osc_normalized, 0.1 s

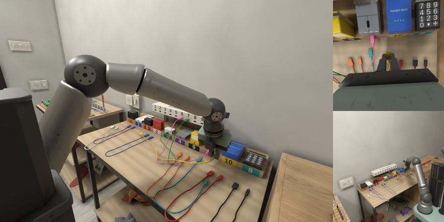R -207 -555 71, 1 -37 -93, -100 -1 -1, 12. Base. Camera -393 -30 423, 62 -72 -31, -76 -65 2

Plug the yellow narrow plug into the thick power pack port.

[-0.061, -0.056, -0.048, 0.000, 0.000, 0.000, 1.00, 0.000, 0.000, 0.000]
